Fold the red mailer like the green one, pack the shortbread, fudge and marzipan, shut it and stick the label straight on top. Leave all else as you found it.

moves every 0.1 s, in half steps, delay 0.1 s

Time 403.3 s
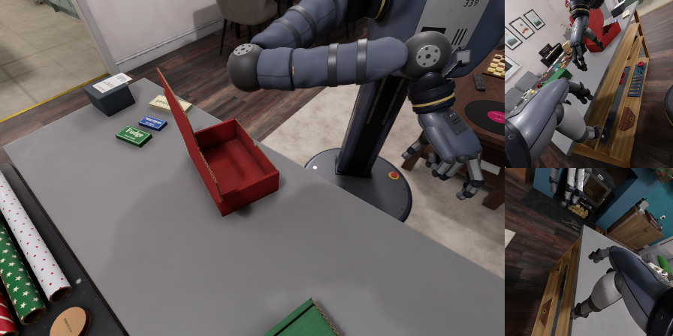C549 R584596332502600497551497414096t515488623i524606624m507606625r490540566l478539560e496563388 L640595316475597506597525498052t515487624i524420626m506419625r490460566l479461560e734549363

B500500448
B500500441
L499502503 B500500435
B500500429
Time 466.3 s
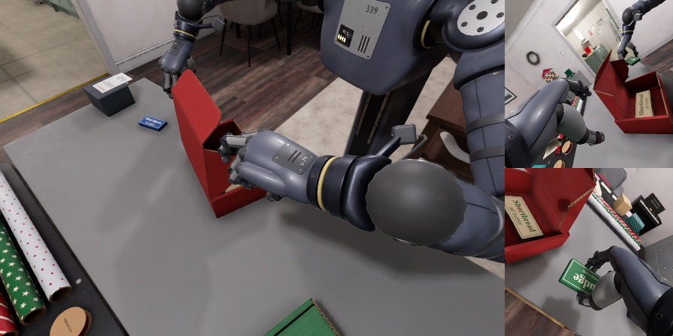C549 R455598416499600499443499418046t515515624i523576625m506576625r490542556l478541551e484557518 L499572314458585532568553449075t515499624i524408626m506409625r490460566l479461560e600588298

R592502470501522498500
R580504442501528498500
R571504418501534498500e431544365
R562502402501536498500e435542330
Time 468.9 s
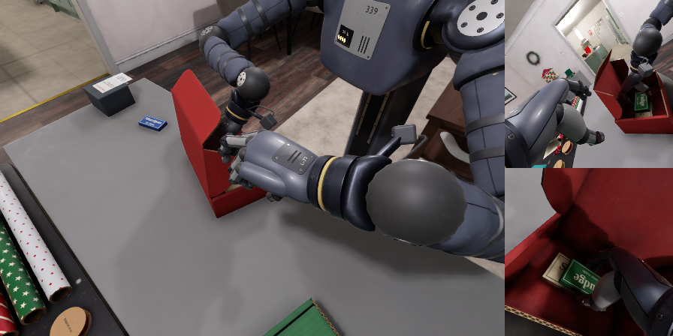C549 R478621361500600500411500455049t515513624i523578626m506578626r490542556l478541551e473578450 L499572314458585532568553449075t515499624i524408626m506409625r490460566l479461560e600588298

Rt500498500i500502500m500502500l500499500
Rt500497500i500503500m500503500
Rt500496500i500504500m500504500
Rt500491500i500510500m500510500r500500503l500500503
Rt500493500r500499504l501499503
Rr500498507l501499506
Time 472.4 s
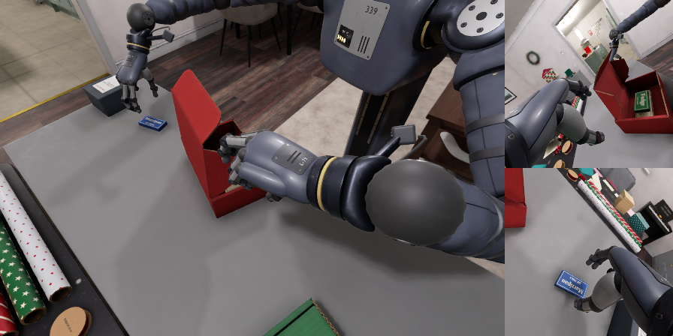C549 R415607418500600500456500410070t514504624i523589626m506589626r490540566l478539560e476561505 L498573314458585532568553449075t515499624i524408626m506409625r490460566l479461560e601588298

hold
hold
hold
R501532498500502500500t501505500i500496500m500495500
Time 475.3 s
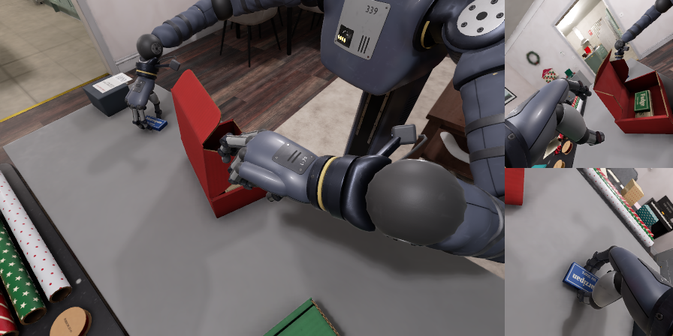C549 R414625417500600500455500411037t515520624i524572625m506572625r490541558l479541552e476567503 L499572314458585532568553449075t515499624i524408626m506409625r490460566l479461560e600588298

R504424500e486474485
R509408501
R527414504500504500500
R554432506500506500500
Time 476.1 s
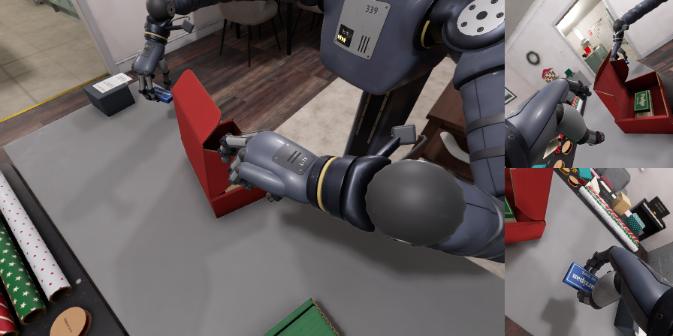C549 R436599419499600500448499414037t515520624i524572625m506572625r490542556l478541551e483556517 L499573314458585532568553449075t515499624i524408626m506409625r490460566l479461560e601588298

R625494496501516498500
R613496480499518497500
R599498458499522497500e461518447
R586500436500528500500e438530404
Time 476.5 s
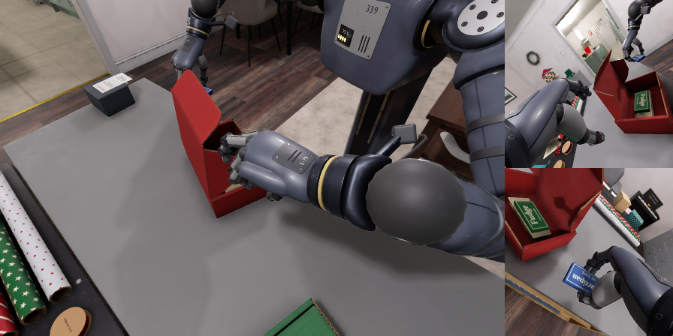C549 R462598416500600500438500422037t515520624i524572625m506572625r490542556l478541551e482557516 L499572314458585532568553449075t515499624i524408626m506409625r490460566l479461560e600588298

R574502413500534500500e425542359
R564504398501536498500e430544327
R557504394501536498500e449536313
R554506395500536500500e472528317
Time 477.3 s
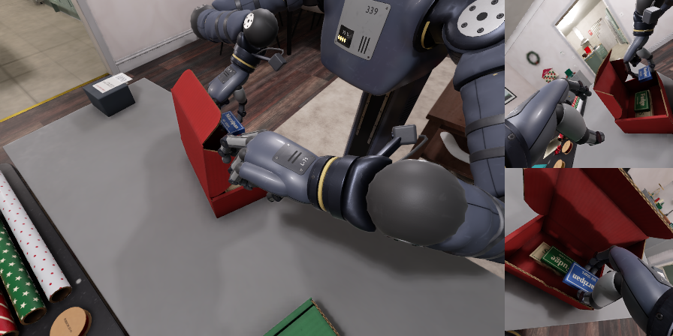C549 R484600374500600500411500455037t515520624i524572625m506572625r490542556l478541551e469568453 L499573314458585532568553449075t515499624i524408626m506409625r490460566l479461560e600588298

R493508448
R499502486
hold
hold
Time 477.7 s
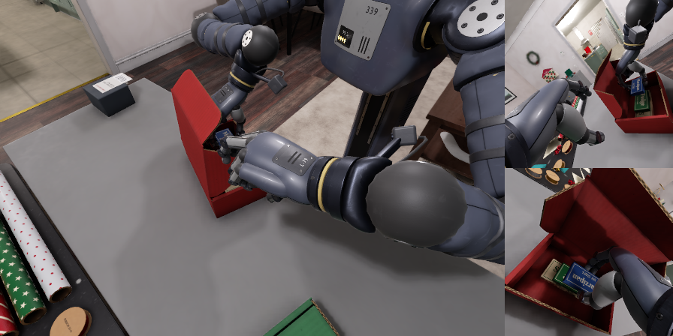C549 R482601364500600500411500455037t515520624i524572625m506572625r490542556l478541551e470568447 L499573314458585532568553449075t515499624i524408626m506409625r490460566l479461560e600588298

hold
hold
R502502501
hold
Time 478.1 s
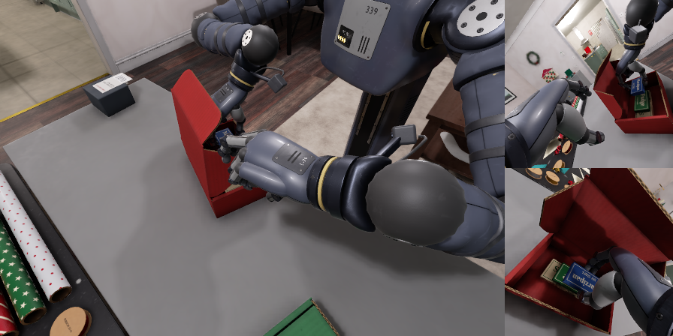C549 R482601364500600500411500455037t515520624i524572625m506572625r490542556l478541551e470568447 L499572314458585532568553449075t515499624i524408626m506409625r490460566l479461560e600588298

hold
hold
R491528495e502504501
R483556490
R483560490
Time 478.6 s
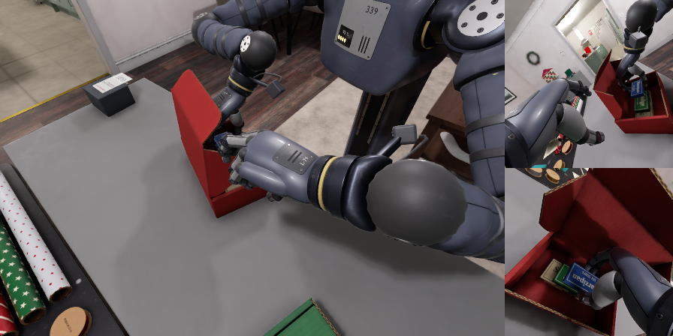C549 R480607362500600500411500455037t515520624i524572625m506572625r490542556l478541551e470570448 L499572314458585532568553449075t515499624i524408626m506409625r490460566l479461560e600588298

R488550493
R495538497
R500530500
R502518501
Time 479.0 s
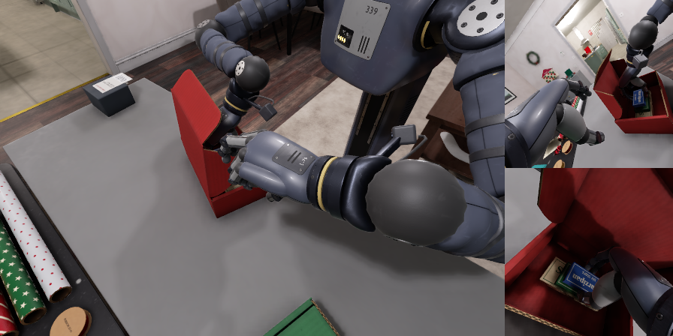C549 R478616361500600500411500455037t515520624i524572625m506572625r490542556l478541551e472574449 L499572314458585532568553449075t515499624i524408626m506409625r490460566l479461560e600588298

hold
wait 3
R503500502t501513498i499493499m500493498r500501500
Rt500504500i500498500m500498500
Rt500499500i500501500m500501500r500499500
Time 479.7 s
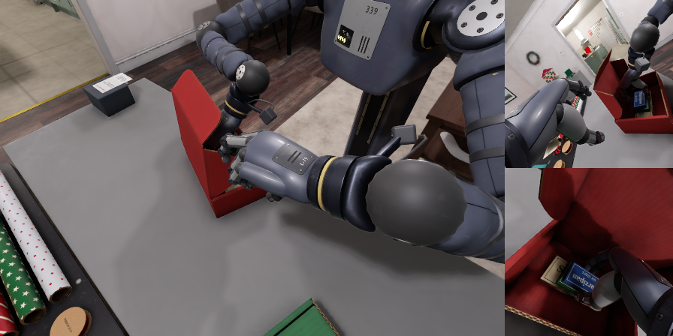C549 R478617361500600500411500455038t515519624i523572625m506572625r490542556l478541551e472575449 L499572314458585532568553449075t515499624i524408626m506409625r490460566l479461560e600588298

Rt500498500i500502500m500502500r500499500
Rt500498500i500503500m500503500
Rt500497500i500504500m500504500
Rt500489500i500512500m500512500r500499504l500500503
Rt500486500i500516500m500516500l500499503
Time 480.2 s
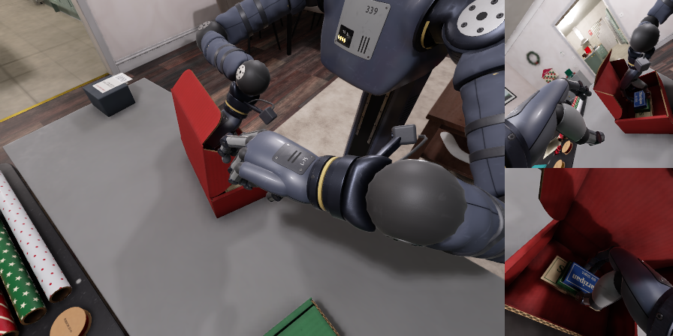C549 R478617361500600500411500455046t515515625i524576625m506577626r490541556l478541551e472575449 L499572314458585532568553449075t515499624i524408626m506409625r490460566l479461560e600588298

Ri500513500r500499507l501498506
Rl500499503
Rr500500504l500500503
Rr500500502l500500502
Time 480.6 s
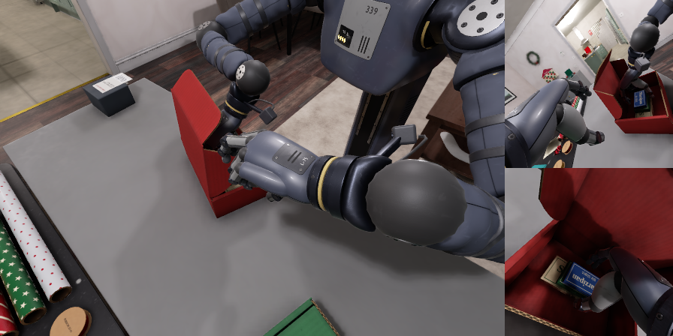C549 R478617361500600500411500455074t515502625i524591626m506591626r490540563l478540556e472575449 L499572314458585532568553449075t515499624i524408626m506409625r490460566l479461560e600588298

Rr500500502
hold
R503498502l501500501
R505486503
R507470504
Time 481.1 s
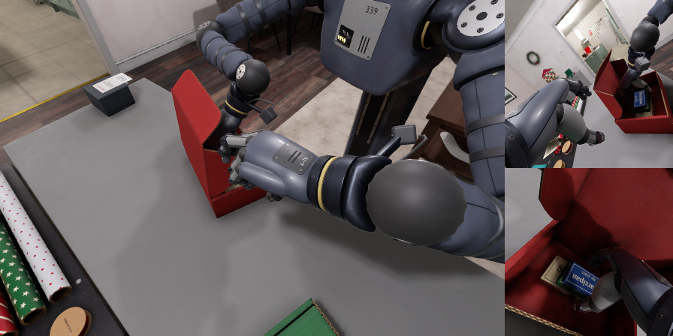C549 R478615361500600500411500455075t515502624i524591626m506591626r490540566l479540559e472574449 L499573314458585532568553449075t515499624i524408626m506409625r490460566l479461560e600588298

R518450513l500500501
R530436524e490468497
R540442551
R545458575e485474538
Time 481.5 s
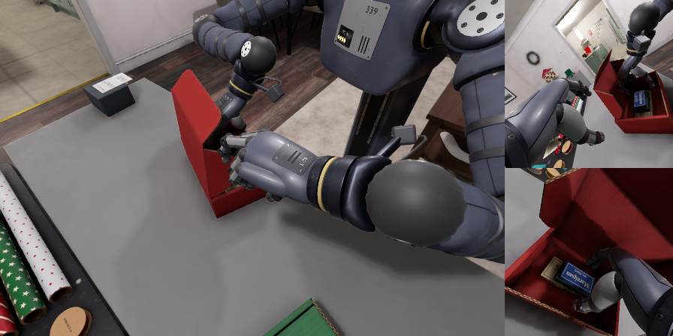C549 R484603367500600499411500455075t515502624i524591626m506591626r490540566l479539560e470569450 L499573314458585532568553449075t515499624i524408626m506409625r490460566l479461560e600588298

R533472582499496502500e482464554
R518478576498488503500
R503480571496478507500
R487480566493470508500
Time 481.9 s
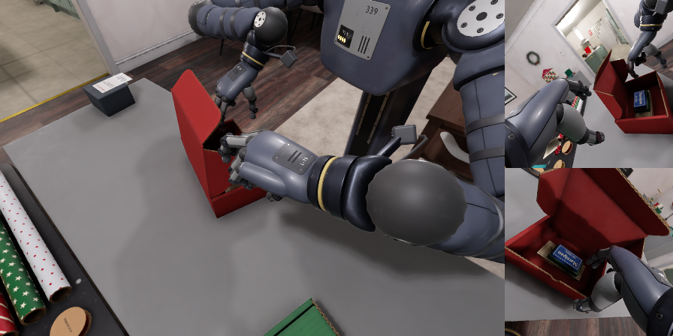C549 R488597384497600497416495447075t515502624i524591626m506591626r490540566l479539560e467563465 L499573314458585532568553449075t515499624i524408626m506409625r490460566l479461560e600588298

R480480562492468509500
R480482558492468509500
R479482555492466509500
R476482553492466509500
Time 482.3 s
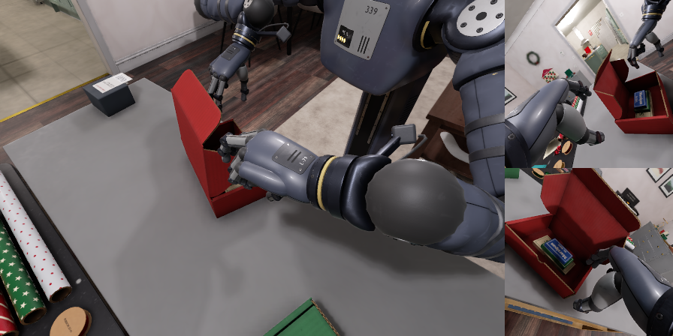C549 R483593396491599489432486428075t515502624i524591626m506591626r490540566l479539560e470559493 L499572314458585532568553449075t515499624i524408626m506409625r490460566l479461560e600588298

R475482550491468508500
R475480548489468507500
R470476543486468508500
R468474539484468507500
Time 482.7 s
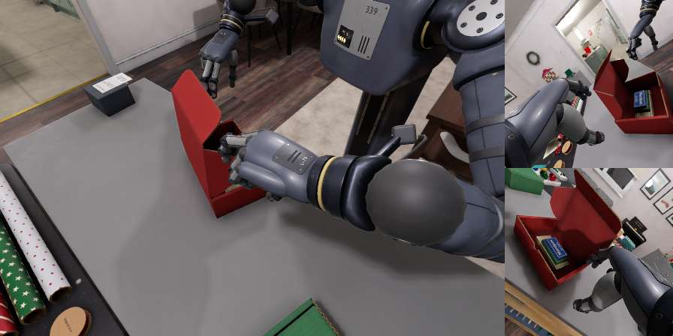C549 R476588406489597479453476415075t515502624i524591626m506591626r490540566l479539560e484553519 L499572314458585532568553449075t515499624i524408626m506409625r490460566l479461560e600588298

R465472535485468505500
R463472532485468505500
R462472522484470504500
R462472513482470503500
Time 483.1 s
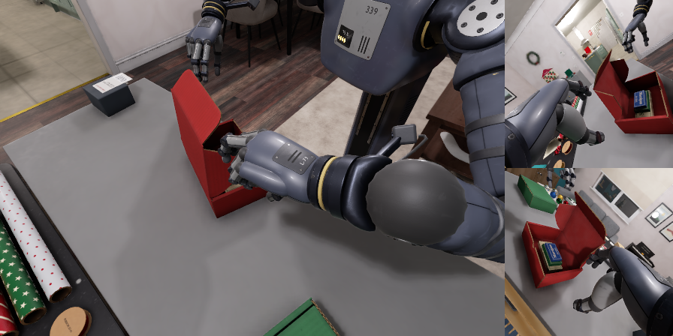C549 R468581412492593465475464410075t515502624i524591626m506591626r490540566l479539560e495548531 L499572314458585532568553449075t515499624i524408626m506409625r490460566l479461560e600588298

R460474502481468505500
R457476494482468503500
R458476489482470503500
R461478487482472503500
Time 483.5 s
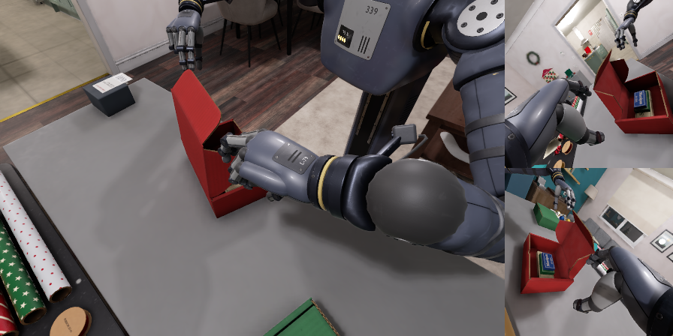C549 R458575411498588452497452412075t515502624i524591626m506591626r490540566l479539560e493550529 L499572314458585532568553449075t515499624i524408626m506409625r490460566l479461560e600588298

R478486490487482502500
hold
hold
hold
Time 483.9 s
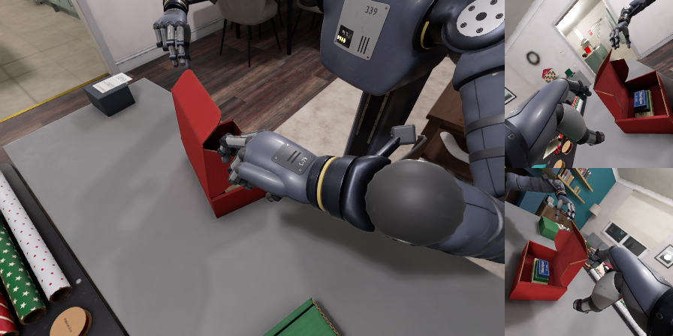C549 R455573409502585447504447415075t515502624i524591626m506591626r490540566l479540560e490552526 L499572314458585532568553449075t515499624i524408626m506409625r490460566l479461560e600588298

hold
hold
R500496477488494497500 L487496518508504509500
R500490449476490498500 L474490533517510519500
R499490439471490497500 L466492538517512522500
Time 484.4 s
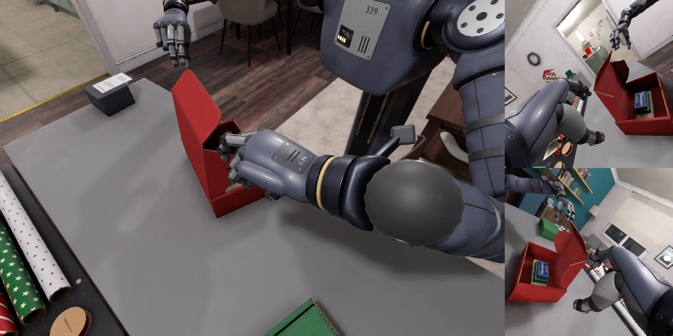C549 R455572405504581442506442419075t515502624i524591626m506591626r490540566l479539560e487555522 L497571317455581536564558449075t515499624i524408626m506409625r490460566l479461560e597591300

R499490439471492497500 L463492539517512522500
R506494441478494499500 L468496544515510518500
R513500445484496500500e468554435 L473500547511506513500
R521508448491498499500e473550438 L474508549
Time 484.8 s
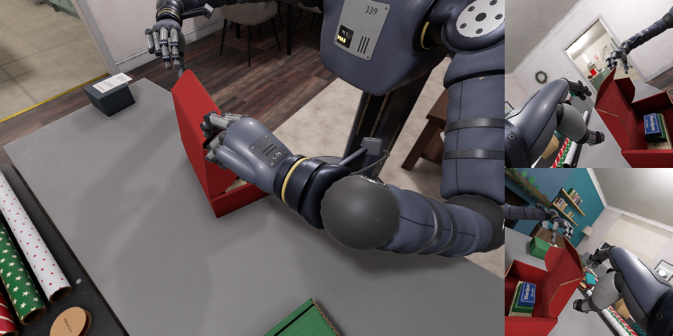C549 R455569391509569429509428431075t515502624i524591626m506591626r490540566l479540560e481564513 L488570326448569550550572453075t515499624i524408626m506409625r490460566l479461560e589598307

R525516450496500500500 L475516550
R523518460 L482518543
R519520472 L488520532
R518516481500496500500 L496518527500504500500
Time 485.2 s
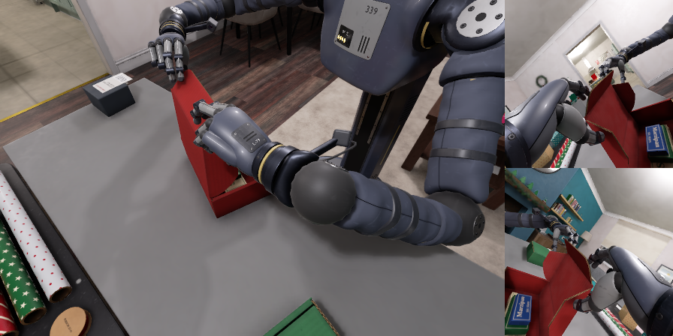C549 R459573380510567427509426433075t515502624i524591626m506591626r490540566l479539560e479569506 L483573335447568551549574453075t515499624i524408626m506409625r490460566l479461560e586601310

R521516487502490501500 L502516524500510500500t500499500
R522516499500484500500 L511514518499516502500
R523514509498478499500 L520514514501522503500
R522514513500476500500 L523514511502524501500
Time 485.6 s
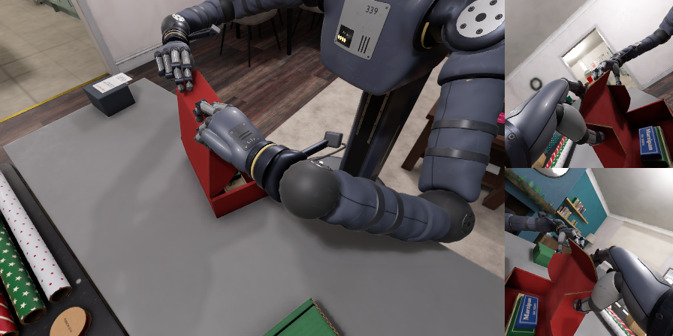C549 R464576378517567428516426434075t515501624i524592625m506591626r490540566l479540560e478573503 L484576340451568555544574449075t515499624i524408625m506409625r490460566l479461560e584602312

R525514512500476500500 L522516513501524498500i500501500
R523516511500476500500 L522516513498524499500t500499500
R522518510502476501500t500501500e488510465 L522518513497524498500
R522518510503476502500e484504463 L520518514497526498500
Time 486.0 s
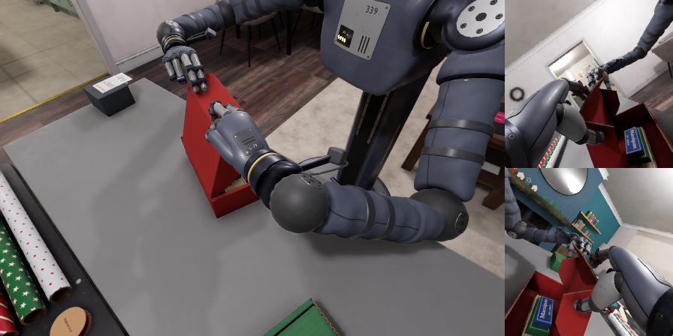C549 R469579381530567432527426438076t515501624i524592625m506591626r490540566l479540560e478575500 L489579343462568563534574441075t515498624i524408625m506409625r490460566l479461560e582601312

R522520510505474503500 L520520514497526498500i500502500
R521520508505474503500 L520520514495524497500
R519520507505478503500t500501500 L519520511494522499500
R513512505503486502500i500499500 L512512507496514500500
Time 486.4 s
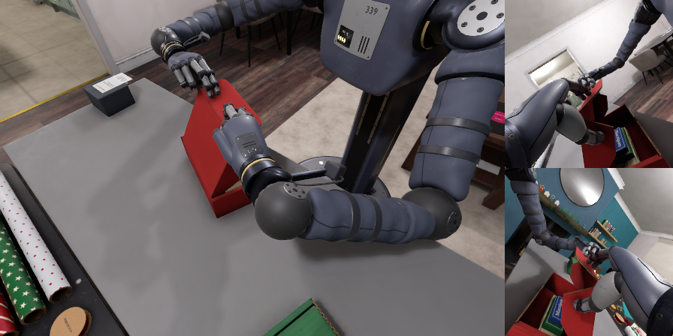C549 R474583383540570442540429442075t515502624i524592625m506591626r490540566l479540560e476576495 L493583345476570567524571434075t515498624i523408625m506409625r490460566l479461560e578600312

R507504504 Lt500499501
hold
Ri500498500 L503502502500500500500
R505502503502502501500 L505502503497500498500
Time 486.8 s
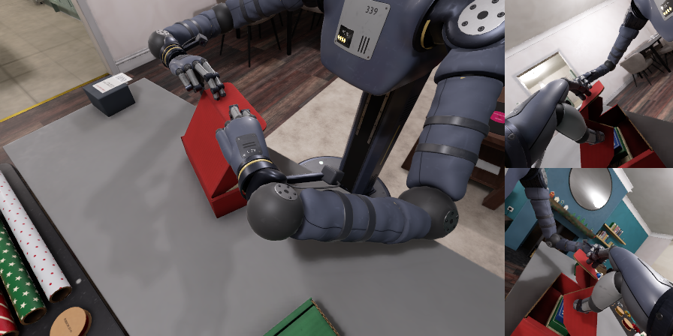C549 R475584384542571444543430443075t515502624i524592625m506591626r490540566l479539560e476576495 L494584346479571567521570432075t515498625i523408625m506409625r490460566l479461560e578600312

R517508510515504511500 L517500510477494491500t500498500i500503500m500502500r500499499
R533514519527504521500 L529496514457490486500t500494500i500505500m500504499r500499498l500500498
R538518522529508522500 L524496510450486482500r500500497
R536522521526512520500t500499500 L510500506453486482500t500502499i500497500m500498500r500500501l500500501
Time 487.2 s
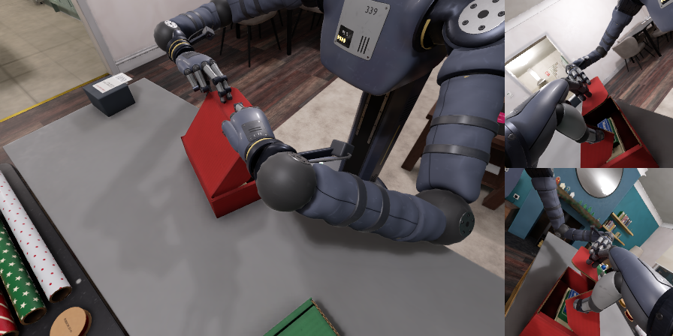C549 R480587387532584455548445431074t515502624i524591625m506593625r490540566l479539560e476570500 L498585347483588544532547418066t515494625i523412625m506412625r490460565l479461558e580594306

R529522517523514516500i500501500e495468509 L494502506454484480500
R522520513522514513500e491468499 L486504508454482480500
R519516511519514511500m500497500 L486504515455482478500i500499500
R516512509514512508500 L488506525458482478500
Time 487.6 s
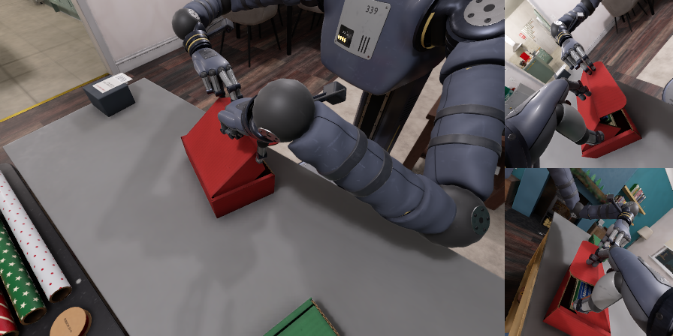C549 R485591390518593467545462419077t515502624i524591625m507595625r490540566l479539560e476563504 L497586347495599509547511413074t515498624i523408625m506409625r490460566l479461560e573583302

R509508505507508504500m499495500 L488506532462480478500
L489506535466480478500
Rm499494500 L494502522479488488500
hold
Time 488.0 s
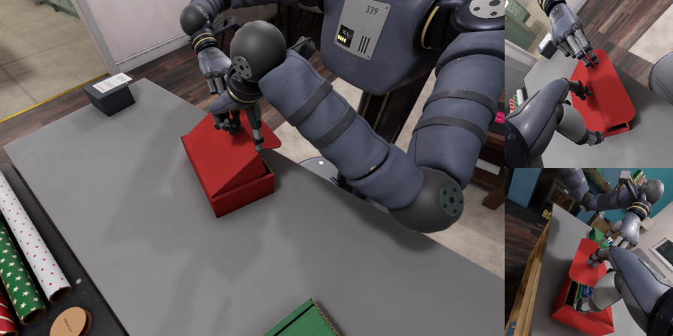C549 R485592391516594469542465416076t515501624i524592625m507593625r490540566l479539560e476561505 L494587352510598485558482420074t515498624i523408625m506409625r490460566l479461560e561575305

Rm499495499 L502502501
hold
R500500504t500496500i500505500m499500500 L502502504501498498500t500494500i500505500m500504500
R489488519502500501500t500488499i500509500m499511501 L502500508494484494500t500486500i500513500m500512500
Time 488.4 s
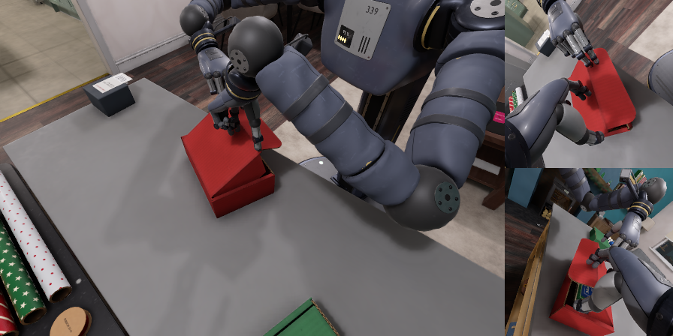C549 R485592391516594469542465416077t515500624i524593625m506591625r490540566l479539560e476561505 L494587352510598486558482421073t515497624i523409625m506409625r490460566l479461560e561575305

R475476534t500487499i500510500m499516501 L504498514489472491500m500512500
R455474546m500513500 L505498515491466492500t500496500i500502500m500501500r500500499
R438484547i500505499 L505500515496464495500t501487499i500506500m500505499r500500498l500500498
R425502517502498497500m501501500 L504502514499464497500t502476496i500511499m500511498r500500497l501500497
